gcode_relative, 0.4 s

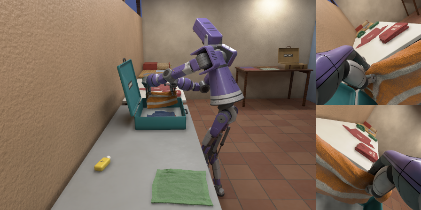R 483 -79 168, 18 -25 -95, 56 -77 31, 8, tips 7 37 123, 19 58 125, 5 61 125, -14 61 123. L 676 29 166, 18 -25 -95, -56 77 -31, 2, tips 24 -44 122, 21 -64 126, 4 -59 124, -12 -55 122. Base. Camera -716 1727 683, 58 -76 -28, -80 -60 -2

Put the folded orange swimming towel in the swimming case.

T1 G91 G1 X0.8 Y-1.5 Z-8.3 A0.0 B0.0 C0.0 S0.0
T2 G91 G1 X0.0 Y-3.0 Z-7.9 A0.0 B0.0 C0.0 S0.0
